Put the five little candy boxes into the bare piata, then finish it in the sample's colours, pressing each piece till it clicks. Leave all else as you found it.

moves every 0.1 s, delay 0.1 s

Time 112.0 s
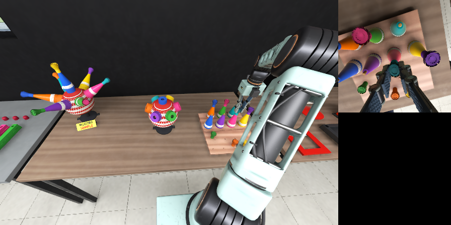C545 R603629381500600500600500503023e566526309

hold
hold
R500498500
R500490500500501500500
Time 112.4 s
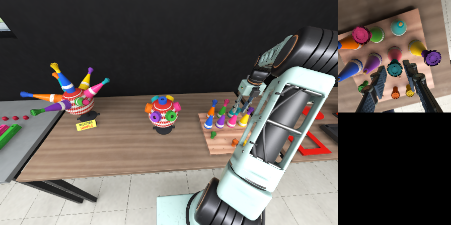C545 R603629381500600500600500503041e566526309

R500481500500503500500
R501475496500506500500
R502474490500510500500
R503480481500514500500
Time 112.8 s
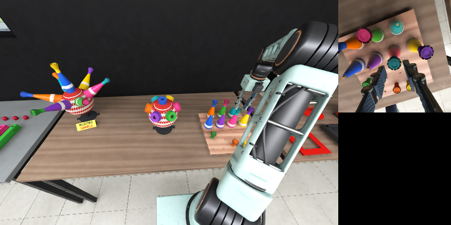C545 R604619379500600500600500494041e564522306

R504489474500517500500
R505499471500517500500
R505506468500517500500
R504514468500517501500
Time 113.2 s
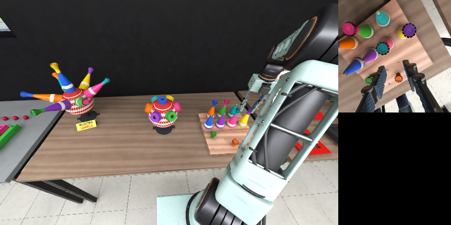C545 R605618365500600501594500466041e560516298

R505520469499517501500
R505525469499517500500
R504527470500517500500
R503530471500517500500
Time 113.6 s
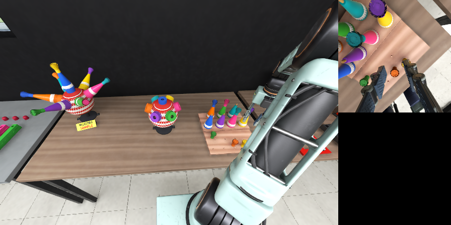C545 R607629351500600501582500442041e560514294

R504532474500517500500
R503533479499516500500
R503532485499514500500
R501525492500511500500
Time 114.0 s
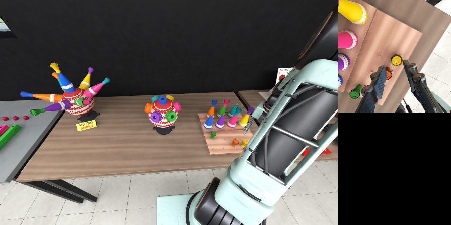C545 R608644343499600500566500425041e562516296

R500517496500508500500
R500508498
hold
hold
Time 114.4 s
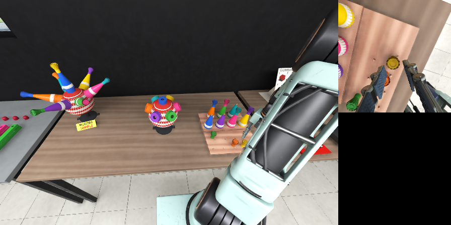C545 R608647342500600500562500422041e563517297

hold
R499506502
R498513503
R499517502
R499517501
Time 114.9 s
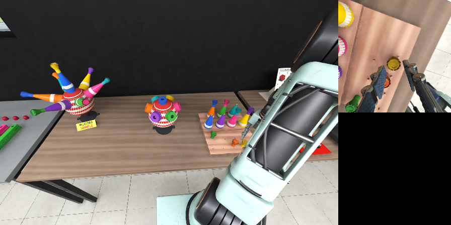C545 R608651343500600500562500422041e565519300

R499514501
R500511501500500500476
R500507500
hold
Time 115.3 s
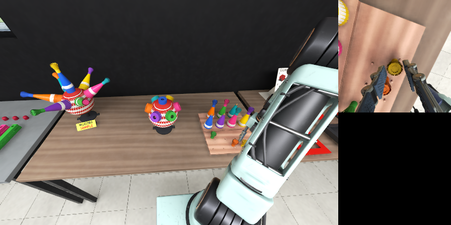C545 R608657343500600500562500422028e567521302

R500501500
Re503500497
hold
R500500500
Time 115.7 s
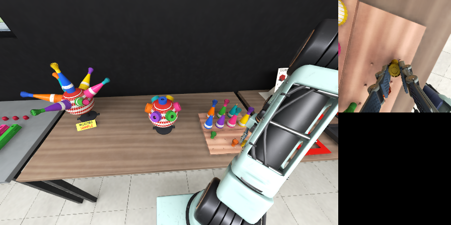C545 R608657343500600500562500422020e568521302

R500498500
R500490500500500500496
R499481501
R492471508
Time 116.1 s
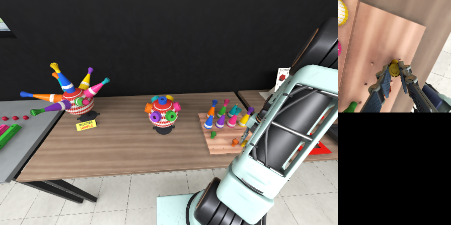C545 R608652344500600500562500422020e566519300

R483466515
R476465520500500500500
R473467523
R471469526
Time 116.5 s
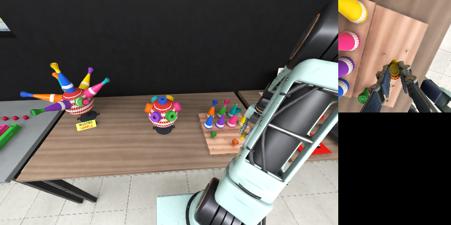C545 R600639350500600500562500422020e556514296

R470472526
R467474527
R465476528
R465479528
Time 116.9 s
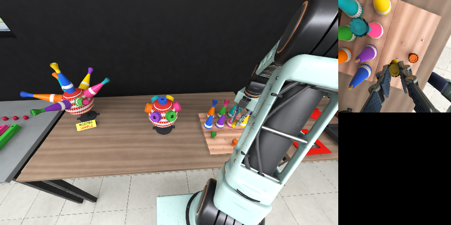C545 R584625364500600500562500422020e549512296

R465482529
R465486528
R467493526
R478503518
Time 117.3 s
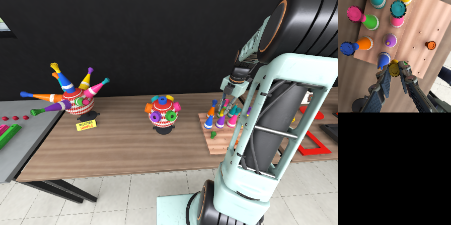C545 R569619376500600500562499422020e545513300

R488509510
R495507504
R499503501
hold
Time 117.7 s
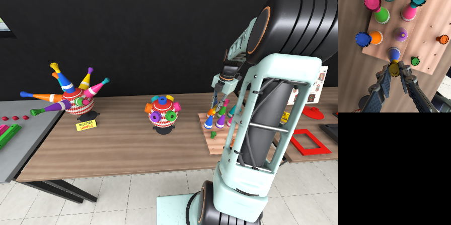C545 R566622378500600500562500422020e544514303

hold
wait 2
R501500500
hold
hold
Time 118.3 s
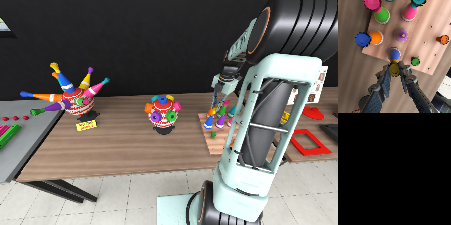C545 R566622379500600500562500422020e544514303

hold
R496504500
R493508500
R495510501
R498510500
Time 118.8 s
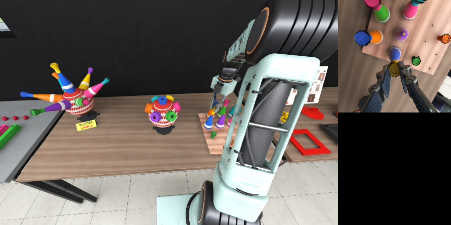C545 R565625379500600500562500422020e544515304

R500511500
R500511500
R500512500
R500510500
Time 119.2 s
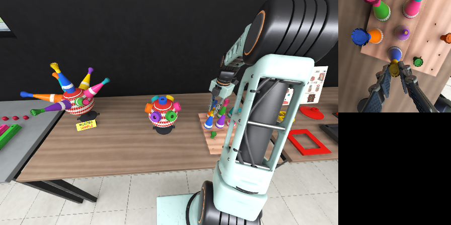C545 R564629379500600500562500422020e544516305

hold
hold
R499504499
R499500499499500500521
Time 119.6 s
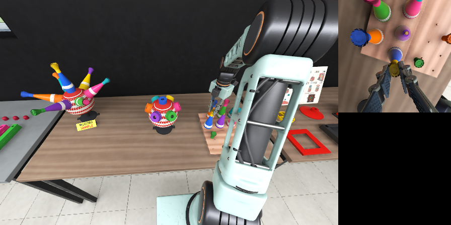C545 R565629379500600501562500422019e544516306

R500499499
hold
R500499500
R500498500
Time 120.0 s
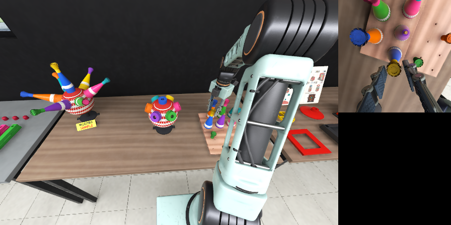C545 R564629379500600500562500422041e544516305

R500490500
R500480498
R500475487
R500478474500499501500
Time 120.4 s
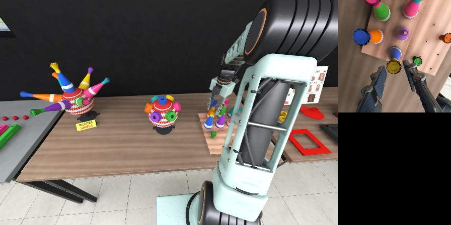C545 R564623378500600500562500422041e543513300

R501493463500498501500
R503512459500497500500
R504531467499497500500
R504541480499497500500
